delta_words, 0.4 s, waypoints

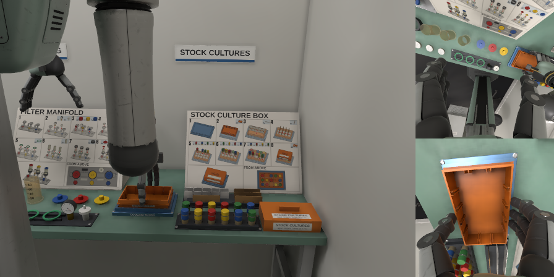R -193 476 888, 0 100 -1, 2 1 100, 94, tips 0 -61 145, 23 51 147, 0 51 147, -23 51 147. L -463 195 901, 0 100 0, 98 0 19, 126, tips 0 76 145, 23 -74 147, 0 -74 147, -23 -74 147. Base. Camera 529, 0 32 95, 100 -1 0

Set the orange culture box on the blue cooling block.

R up 19 open 14t500495500i500509500m500509500r500509500 L right 0 B500500500
